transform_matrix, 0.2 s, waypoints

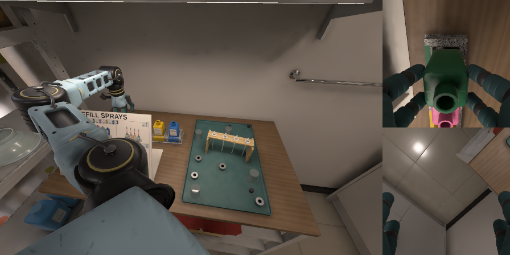R 536 -188 354, 0 0 -100, 0 100 0, 112, tips 19 -66 131, 19 66 131, -19 66 131, -19 -66 131. L 166 737 135, 0 -1 -100, 65 76 -1, 43, tips 19 29 131, 19 -30 131, -19 -29 131, -19 30 131. Base. Head 55 43. Camera 100 70 607, 42 60 -68, 82 -58 0
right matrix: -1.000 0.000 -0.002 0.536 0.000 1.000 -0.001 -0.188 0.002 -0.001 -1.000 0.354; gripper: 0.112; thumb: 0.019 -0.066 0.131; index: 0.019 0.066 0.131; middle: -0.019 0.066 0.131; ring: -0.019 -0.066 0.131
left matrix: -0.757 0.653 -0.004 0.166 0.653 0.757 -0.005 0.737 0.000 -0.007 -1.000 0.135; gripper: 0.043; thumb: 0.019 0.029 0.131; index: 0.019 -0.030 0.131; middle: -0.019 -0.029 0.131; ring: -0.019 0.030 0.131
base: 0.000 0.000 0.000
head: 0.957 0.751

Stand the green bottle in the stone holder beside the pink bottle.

right matrix: -1.000 0.000 -0.002 0.536 0.000 1.000 -0.002 -0.188 0.002 -0.002 -1.000 0.354
left matrix: -0.757 0.653 -0.004 0.166 0.653 0.757 -0.005 0.736 0.000 -0.007 -1.000 0.134; gripper: 0.028; thumb: 0.019 0.019 0.128; index: 0.019 -0.013 0.126; middle: -0.019 -0.013 0.127; ring: -0.019 0.012 0.126
